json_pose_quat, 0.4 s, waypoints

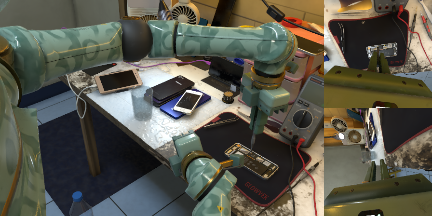R 452 298 58, 12 93 -34, 18 -36 -92, 13. L 632 259 89, 0 0 -100, 3 -100 0, 8. Camera 215 -235 568, 28 77 -57, 94 -34 0
{"right": {"position": [0.452, 0.298, 0.058], "rotation": [0.565, -0.818, -0.039, -0.098], "gripper": 0.013}, "left": {"position": [0.632, 0.259, 0.089], "rotation": [0.000, -1.000, -0.016, -0.002], "gripper": 0.008}}

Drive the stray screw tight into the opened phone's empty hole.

{"left": {"position": [0.631, 0.258, 0.087], "rotation": [0.003, -0.911, 0.412, 0.000], "gripper": 0.000}}
